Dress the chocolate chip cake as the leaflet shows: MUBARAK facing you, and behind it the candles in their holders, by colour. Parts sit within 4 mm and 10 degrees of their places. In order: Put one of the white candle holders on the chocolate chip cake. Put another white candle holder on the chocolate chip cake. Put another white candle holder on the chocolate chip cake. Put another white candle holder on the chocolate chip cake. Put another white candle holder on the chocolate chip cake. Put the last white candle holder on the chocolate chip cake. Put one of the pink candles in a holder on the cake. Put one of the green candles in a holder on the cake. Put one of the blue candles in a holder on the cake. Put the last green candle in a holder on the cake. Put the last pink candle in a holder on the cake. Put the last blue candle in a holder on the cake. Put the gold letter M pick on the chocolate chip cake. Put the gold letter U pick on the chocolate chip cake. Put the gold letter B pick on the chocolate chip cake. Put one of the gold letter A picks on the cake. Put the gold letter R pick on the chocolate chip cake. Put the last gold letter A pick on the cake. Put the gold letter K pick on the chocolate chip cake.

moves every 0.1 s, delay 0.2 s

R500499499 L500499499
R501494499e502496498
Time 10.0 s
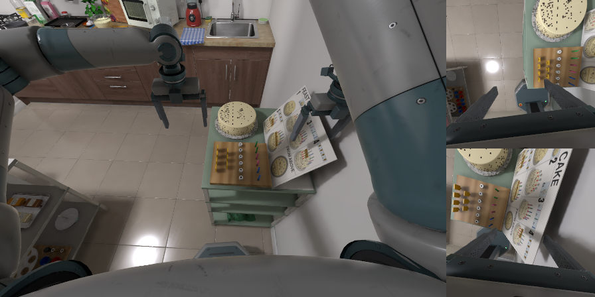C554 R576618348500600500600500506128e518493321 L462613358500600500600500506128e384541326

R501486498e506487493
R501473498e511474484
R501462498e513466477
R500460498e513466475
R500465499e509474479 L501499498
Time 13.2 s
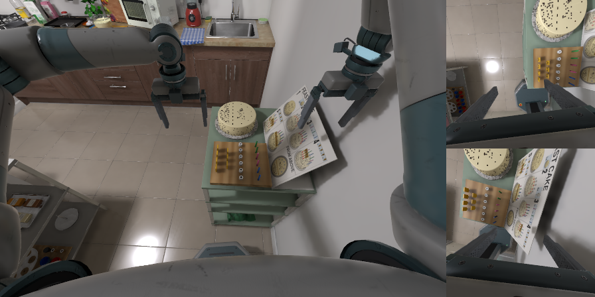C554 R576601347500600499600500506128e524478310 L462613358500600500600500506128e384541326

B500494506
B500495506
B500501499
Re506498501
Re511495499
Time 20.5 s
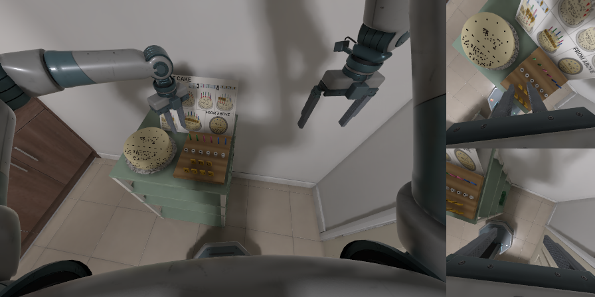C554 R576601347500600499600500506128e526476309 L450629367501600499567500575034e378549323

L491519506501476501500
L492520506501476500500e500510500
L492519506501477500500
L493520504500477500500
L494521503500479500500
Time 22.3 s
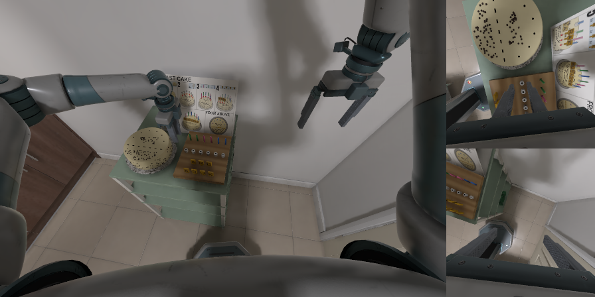C554 R576601347500600499600500506128e526476309 L444648372500600500515500599034e378560322

hold
L505507499
L510518499
L515533499
L515543499e517525507
L511550499e516528505
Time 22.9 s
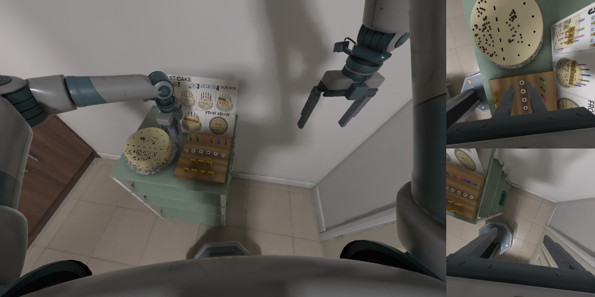C554 R576601347500600500600500506128e526476309 L445650372500600500515500599034e379561323

L506549499e514528503
L502542498501501500500e510525501
L501530498e507519500
L500517499
hold
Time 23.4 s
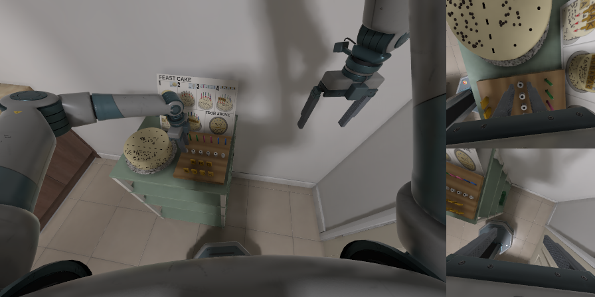C554 R576601347500600499600500506128e526476309 L449669372500600499515501599034e385572325

hold
hold
L500499499
hold
hold
L500499499500500500466
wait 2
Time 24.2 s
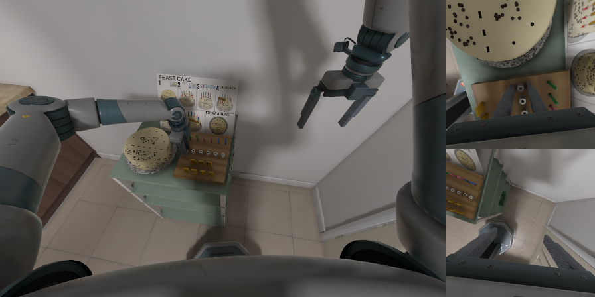C554 R576601347500600499600500506128e526476309 L449674372500600500516500599034e385575325

hold
L501497499
L501490499
L500480499
L498466499
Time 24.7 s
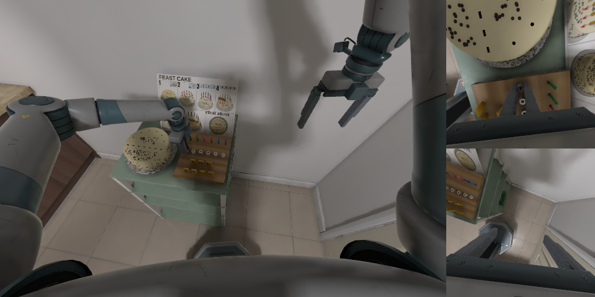C554 R576601347500600499600500506128e526476309 L449673372500600500516500599017e385575325

L494455500
L481450502e482470494
L468450505
L453458506
L445466508
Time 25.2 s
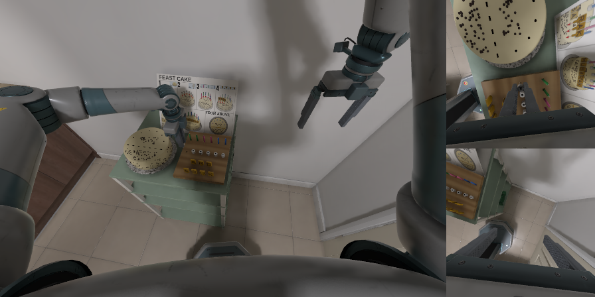C554 R576601347500600499600500506128e526476309 L445658373500600500516500599017e381568324

L438476509
L436482510500499500500e472489479
L434489510
L434493510
L434497510
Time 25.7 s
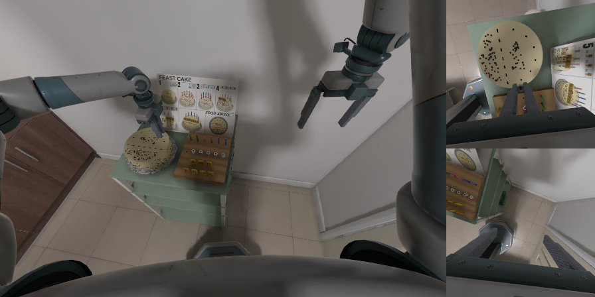C554 R576601347500600499600500506128e527476309 L422646377501600500515500599017e368559315

L435500510
L437505510e488504487
L442508509e491503490
L455511507
L469512504
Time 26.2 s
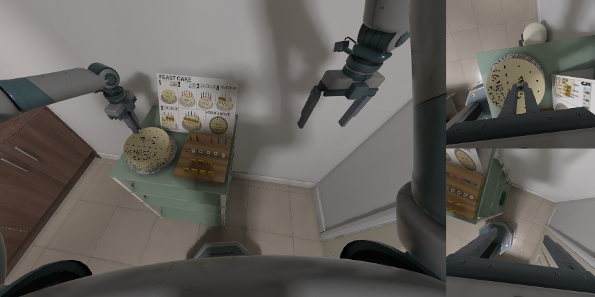C554 R576601348500600500600500506128e527476309 L394646381501600500515500599017e359559307

L485507502
hold
hold
hold
hold
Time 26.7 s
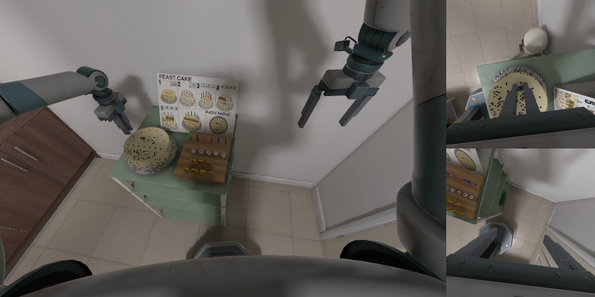C554 R577601347500600499600500506128e527476309 L383650383500600500515500599017e357560304

hold
L501500499
L502502499
L502504500
L502505500
L502505499
L502506499
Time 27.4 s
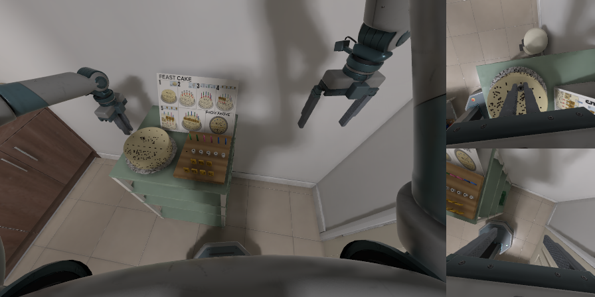C554 R577601347500600499600500506128e527476309 L384651383500600500515500599017e357560305

L501506499
L501506499
L501506499
L501506499
L501506499
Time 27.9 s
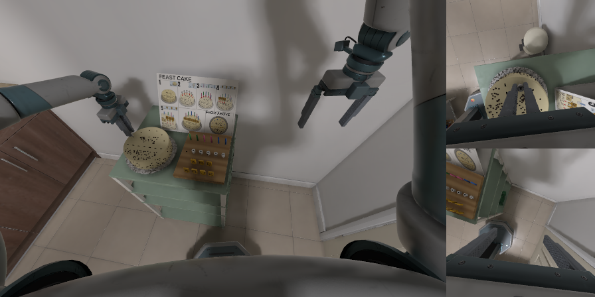C554 R577601347500600499600500506128e527476309 L384654383500600500515500599017e358562305

L501505499
L501505498
L501506498
L501506498
L501506499
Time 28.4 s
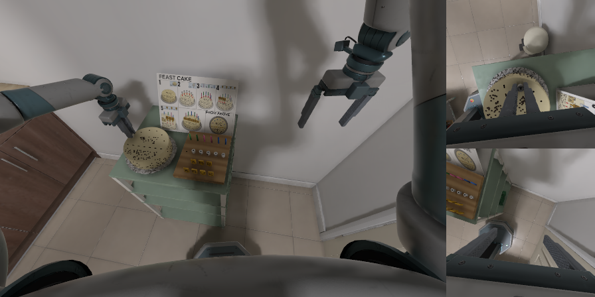C554 R577601347500600499600500506128e527476309 L384657383500600500515500599017e358563305

L501505499
hold
hold
L501499499
hold
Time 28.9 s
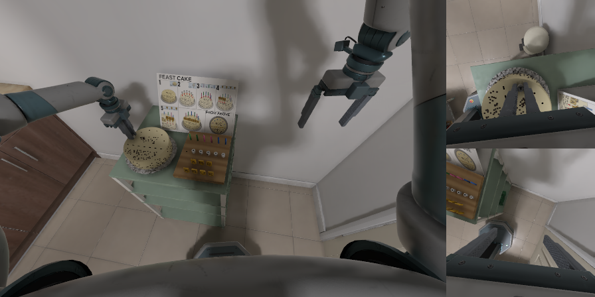C554 R576601348500600500600500506128e526476309 L384659383500600500515500599017e358565306

hold
hold
L501499499500500500517
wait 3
L501497499
L502491499
L503483499
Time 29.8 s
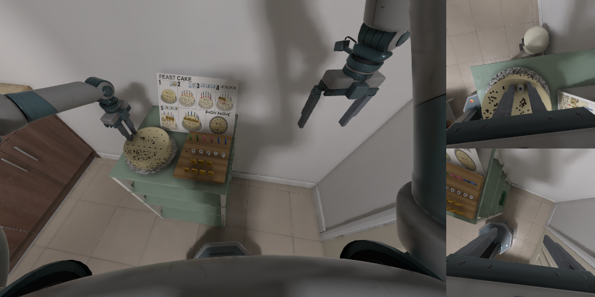C554 R577601347500600499600500506128e527476309 L384659383500600500515500599034e359565306

L512478497
L525477494
L542481491500501500500
L556485490e512493513
L564491488e517495518
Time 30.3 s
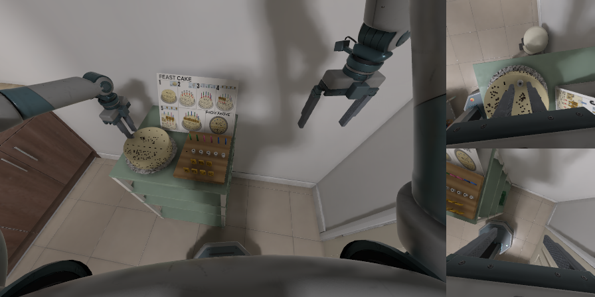C554 R577601347500600499600500506128e527476309 L387654383500600500515500599034e358562305

L568495487
L569499487
L569500487500500500500
L568503487e530505525
L568505487e533504526
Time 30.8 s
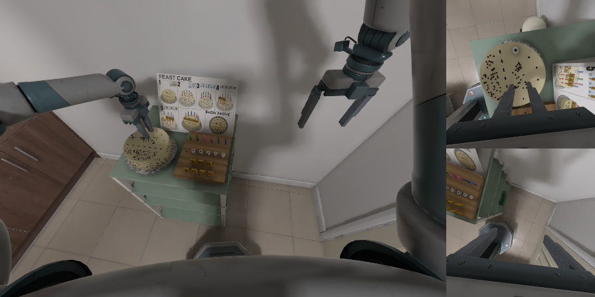C554 R576601347500600499600500506128e526476309 L412650378500600500516500599034e363560311

L568508487
L568510487
L565514487
L560517489
L547518491
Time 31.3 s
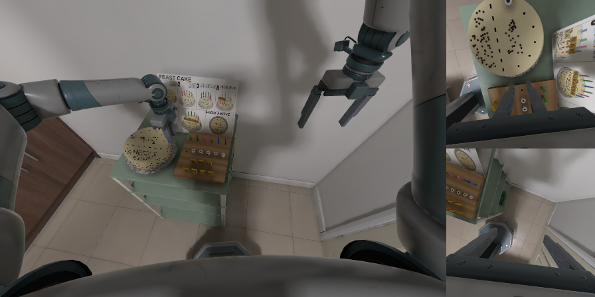C554 R576601347500600499600500506128e526476309 L440653374500600500516500599034e376563321

L532517494e525511512
L517513496
hold
hold
hold
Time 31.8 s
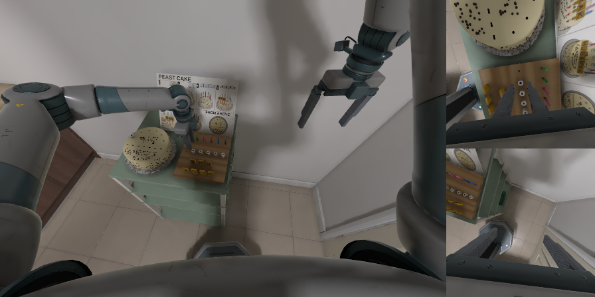C554 R576601347500600499600500506128e526476309 L458660371500600500516500599034e388568328

L500506498
L500514499
L500524499
L500528499
L500527499
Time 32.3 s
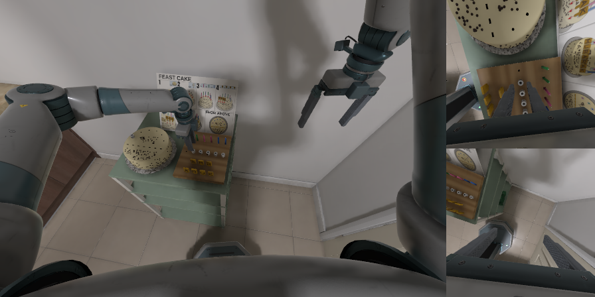C554 R576600347500600500600500506128e526476309 L458662371500600500516500599034e389569328

L500521499
L500512499
hold
hold
hold
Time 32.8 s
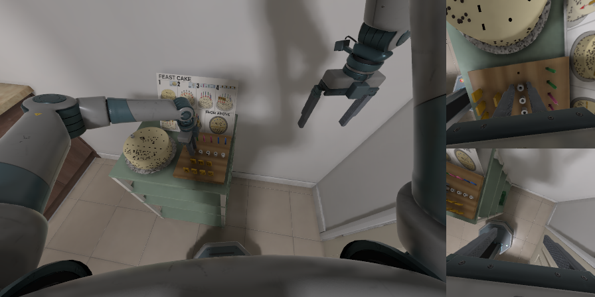C554 R576600347500600499600500506128e526476309 L458672370500600500516500599034e391575327

L500499498500500500466
hold
hold
hold
L501498499
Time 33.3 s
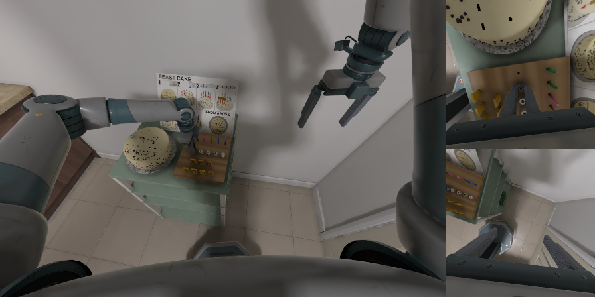C554 R576600347500600499600500506128e526476309 L458673370500600500516500599017e391576327

L501490499
L500480499
L496466500e494480501
L490457502e490474500
L477454507e481470495
L462457511
L448464515
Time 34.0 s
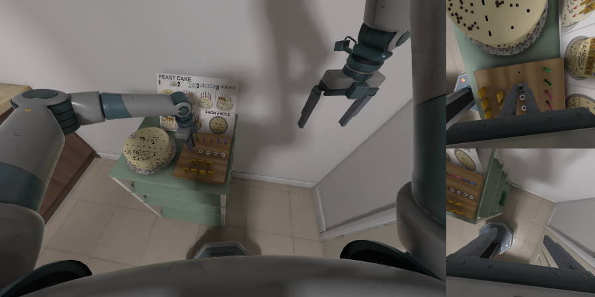C554 R576601347500600499600500506128e526476309 L457664371500600501516499599017e388570327

L441471517
L437477518
L436482519e474489483
L435486519
L435490520
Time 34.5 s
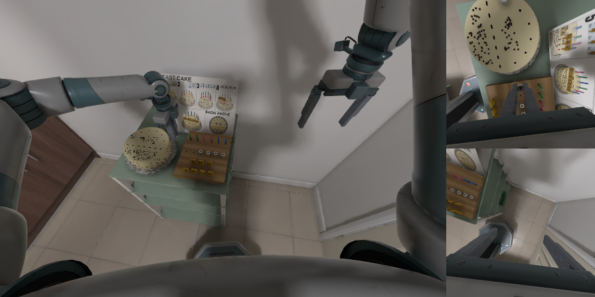C554 R576601347500600499600500506128e526476309 L437650377501600500516500599017e376562321

L435494519
L435497519
L437502518e491502492
L442506517
L456511513
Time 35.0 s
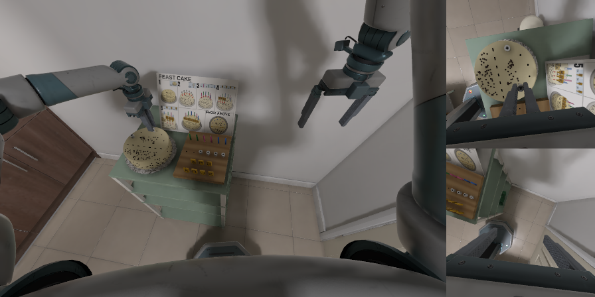C554 R576600347500600500600500506128e526476309 L410646385501600500516500599017e366559314

L471513509
L486509504
hold
L499500499
hold
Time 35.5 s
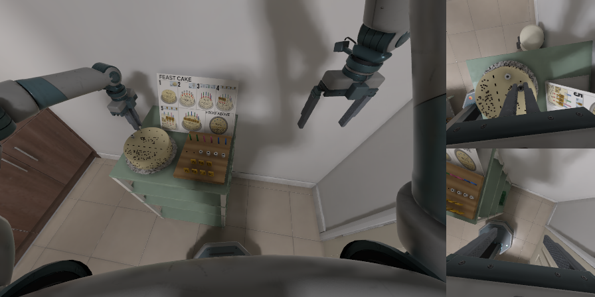C554 R576601347500600499600500506128e527476309 L392651391501600500516500599017e365562312

L501499499
hold
L502500499
L502502499
L502503499
L501504499
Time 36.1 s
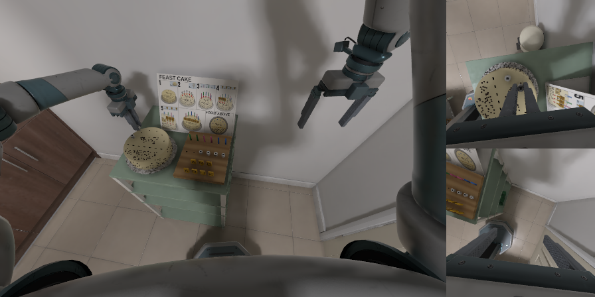C554 R576601347500600499600500506128e527476309 L391651391500600500516500599017e365563312

L501505499
L501505499
L501505499
L501505499
L501505498
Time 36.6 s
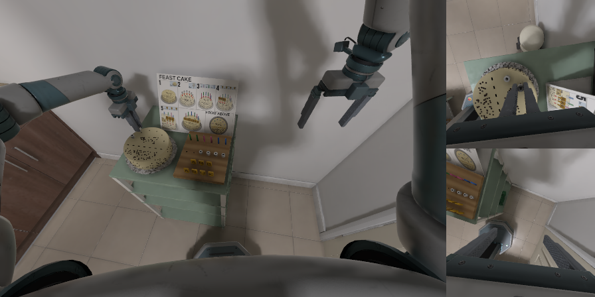C554 R576601347500600499600500506128e527476309 L391654391500600500516500599017e365564312

L501505498
L501505499
L501505499
L501505499
L501505499
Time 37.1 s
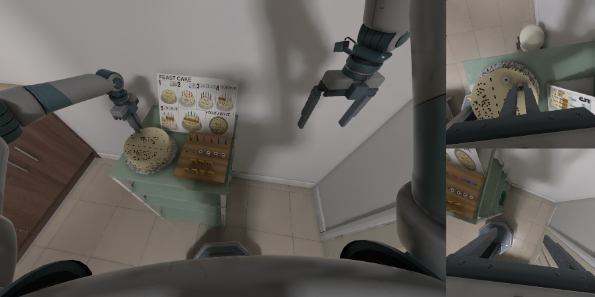C554 R576601347500600499600500506128e527476309 L391656391500600500516500599017e366565313

L501505499
L501505499
hold
hold
L501501499
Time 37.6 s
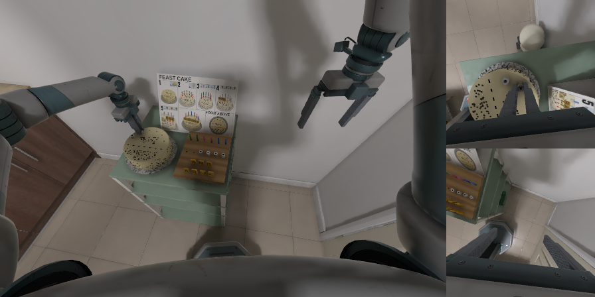C554 R576601347500600499600500506128e527476309 L391659391500600500516500599017e366567313

hold
hold
L501499499
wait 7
L501498499500500500517
hold
